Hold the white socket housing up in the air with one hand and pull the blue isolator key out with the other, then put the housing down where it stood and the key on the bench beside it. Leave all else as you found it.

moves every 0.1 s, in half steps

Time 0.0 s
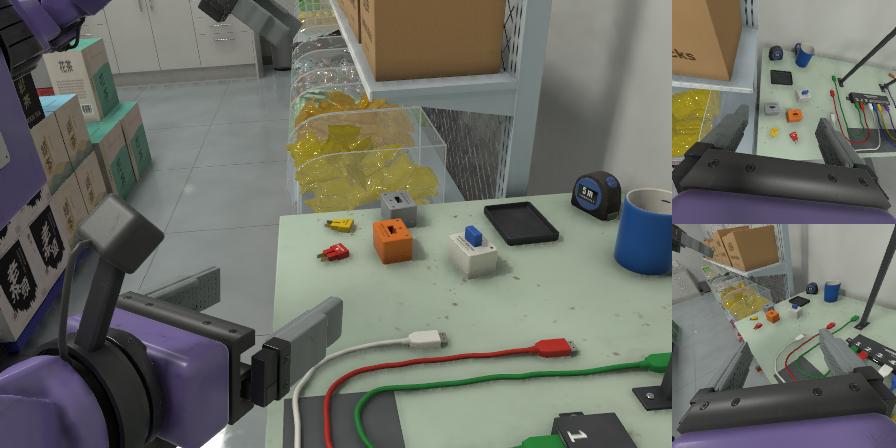C530 R485563332545527585589498454094e394549234 L482539451577562487491491401094e372535498

hold
R502500501 L504502497
R503500504500502504500 L507508495500498500500
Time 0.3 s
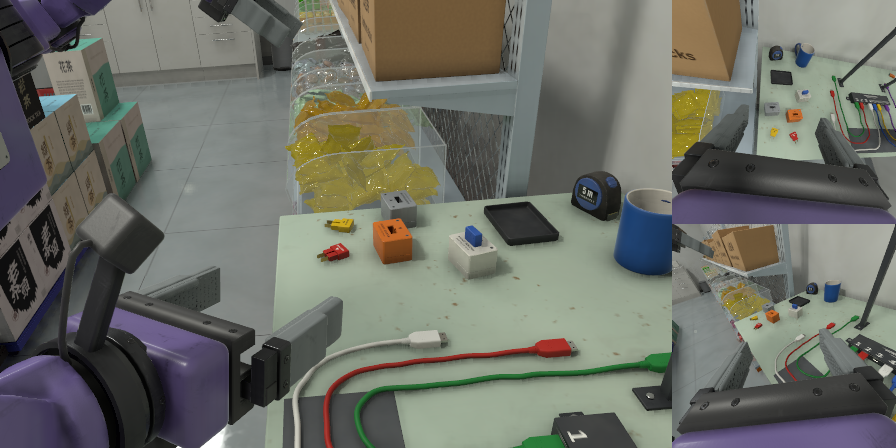C530 R485563332545527585589498454094e394548234 L482539451577562487491491401094e372535498

R509498509499506511500 L522522484501496503500
R517496515496510521460 L537542471502492505484
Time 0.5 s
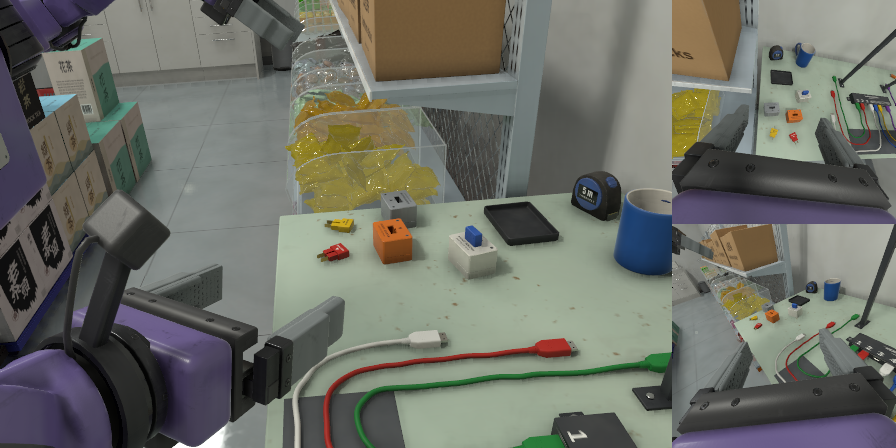C530 R486563332545529584588500453094e395547234 L484540450577563488492491401094e374534498

R524496523497514528460 L554560460503488508500
R530496529496516534471 L566574453503486508500
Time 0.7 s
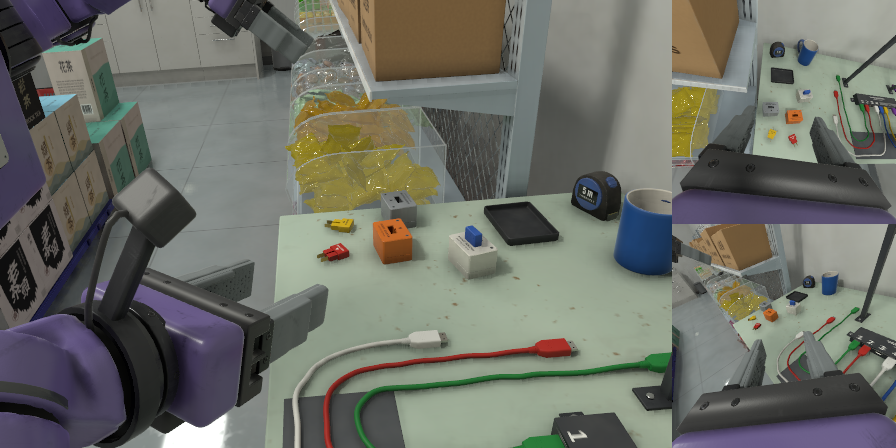C530 R487563334546532583587505450054e401540232 L487544448576564490494492401078e381531500

R530494533497518537500 L572580447503486508500
R532492534497520537500 L573582445503484508500
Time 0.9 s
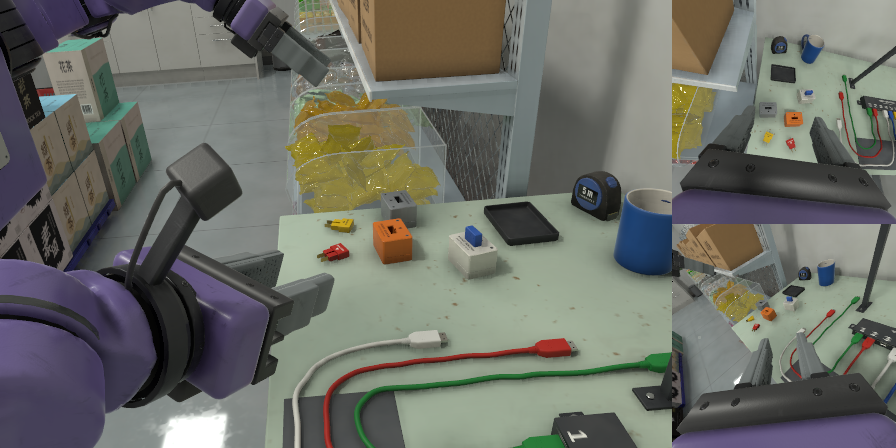C530 R491563337546540579582516445036e408533233 L495553442574567495500493400078e392529500

R530492533496520538500 L571580444502484510500
R529492530496520538500 L571580444502484510500
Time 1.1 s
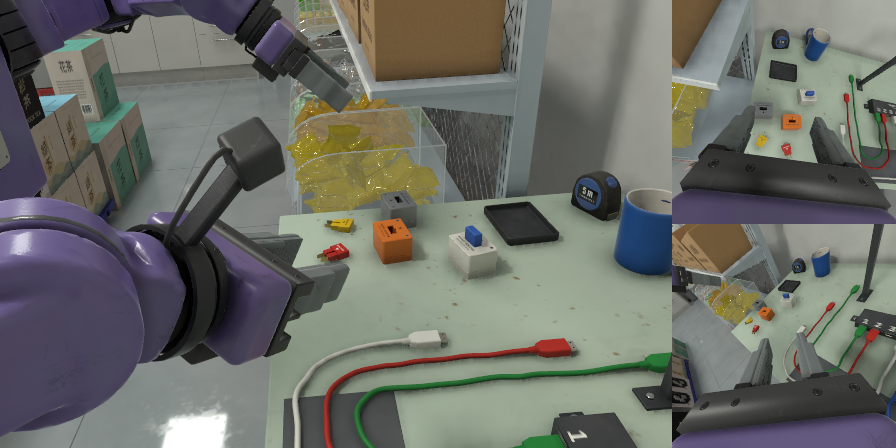C530 R494562340546546576576525439036e416525234 L502560437572569499505493400078e405527498

R529492530496520538500 L571582444503484508500
R529494530496520538500 L573582445503484508500
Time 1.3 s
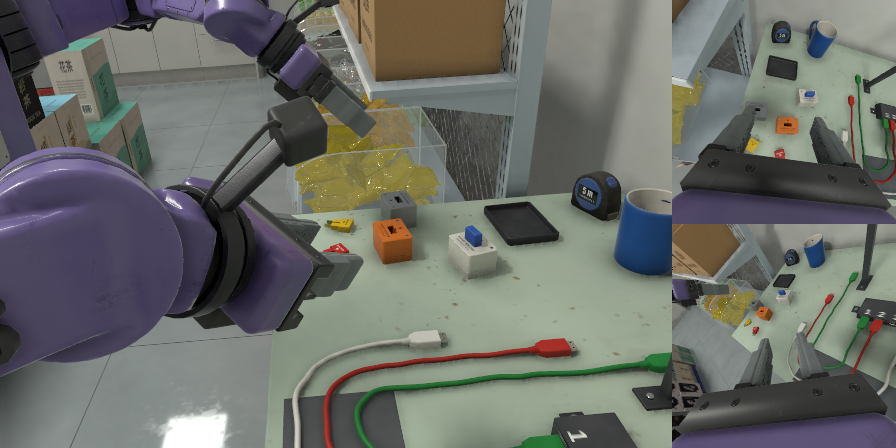C530 R496561343545551573570531436036e422517237 L506566433570571502509494401078e416526495

R529492532495520538500 L573580445503484508500e616514439
R529492532495520538500 L573580445503484508500
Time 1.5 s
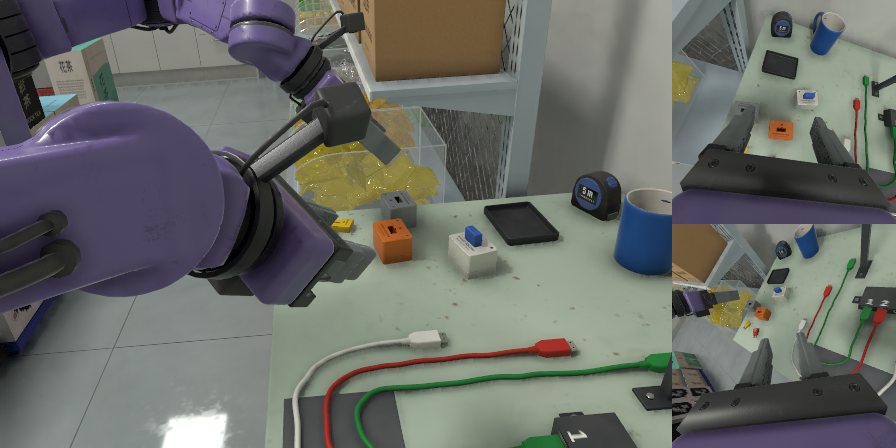C530 R499561346542559569559540430036e428511242 L515575427567573507516496401078e427527489

R529492532495520538500 L570582446503484508500
R527492531496518538500 L570580446503486508500
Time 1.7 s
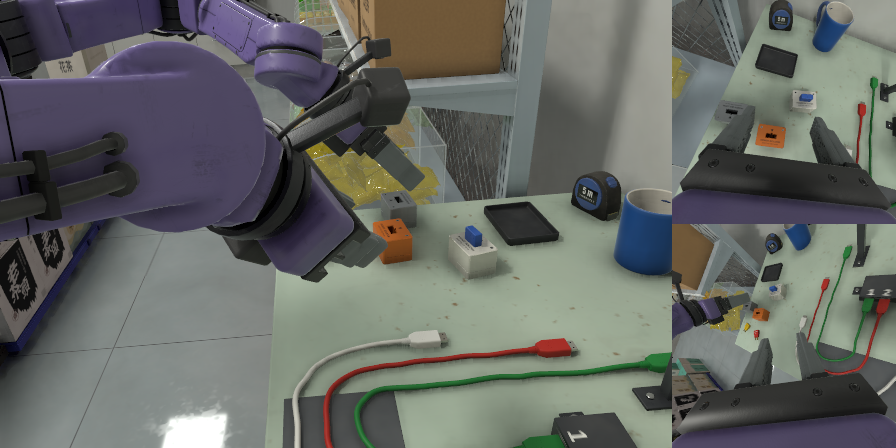C530 R502560349539565565550545426036e433505247 L522583422565575512521497402078e437529483

R525492530497518537500 L567576446503486508500
R521492529497516532500 L561570450501486507500
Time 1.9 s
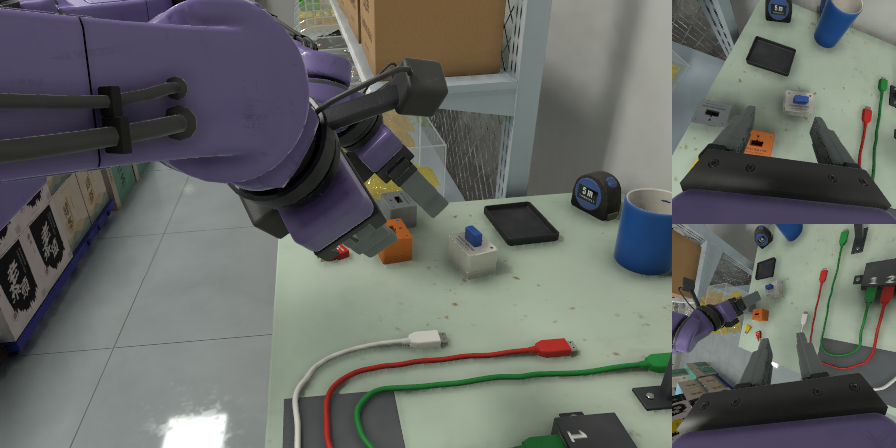C530 R504559352534570562539550423036e438502251 L528590417562577515525499403078e445531475

R516494522497512523500 L547554461502490505500
R511496514499508515500 L530534477500494504500
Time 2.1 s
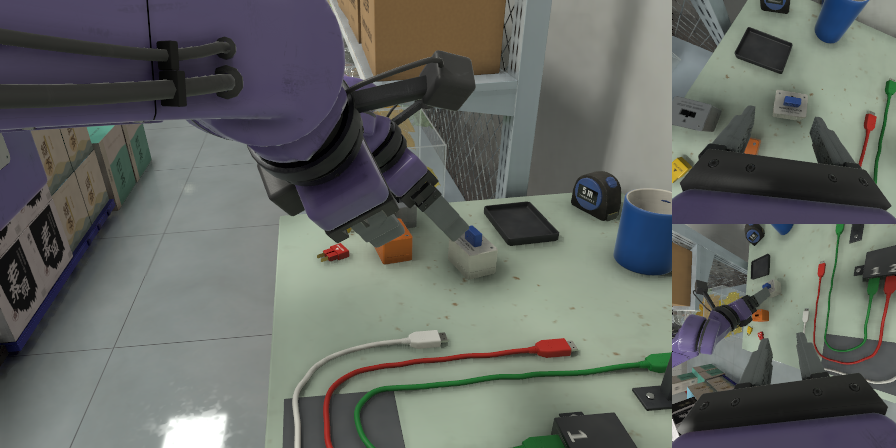C530 R506559354530574560531552420036e441500255 L533596413560578518529500404078e450534468

L514516489
hold
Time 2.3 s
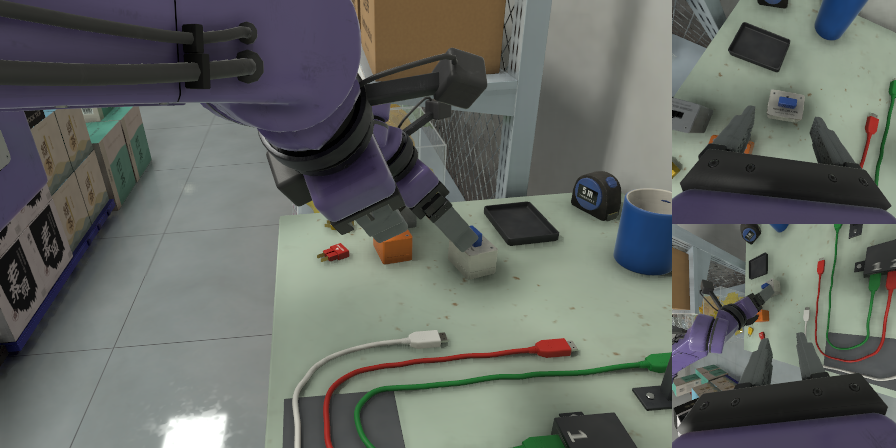C530 R507559355529575560528553420036e442499256 L535598411558579519530500405078e451535465

hold
R500500500500500500500
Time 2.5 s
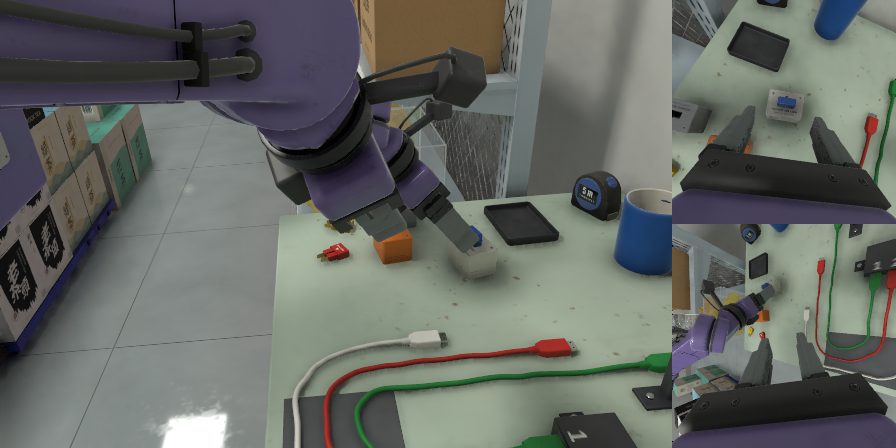C530 R507559355529575560528553420036e442499256 L535598411559579518530500405078e452535465

hold
hold
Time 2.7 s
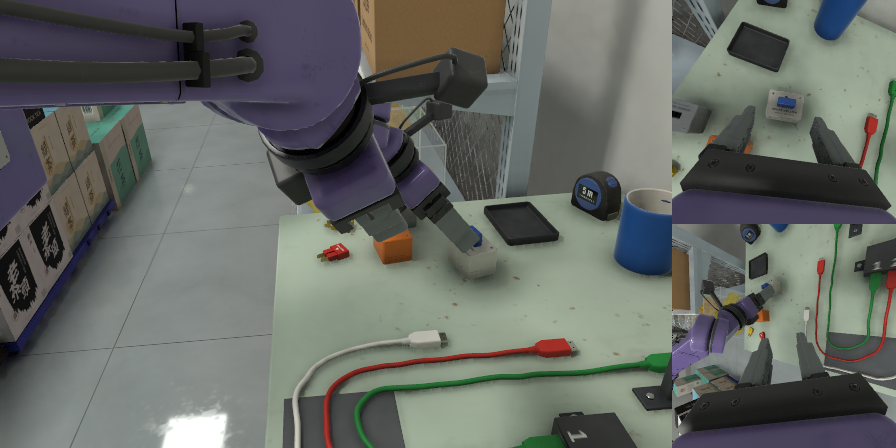C530 R507559355529575560528553420036e442499256 L535598411559579518530500405078e452535465

L504506502
L510514503
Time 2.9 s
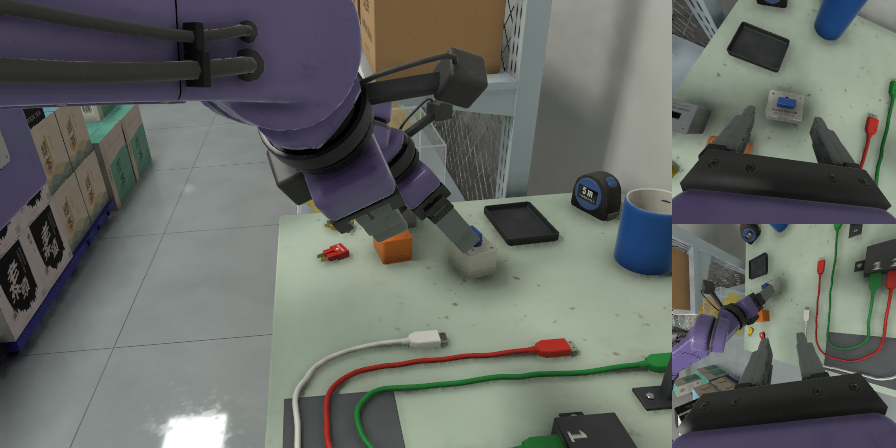C530 R507559355529575560528553420036e442499256 L535598411559579518530500405078e452535465

L521530506
L536548509
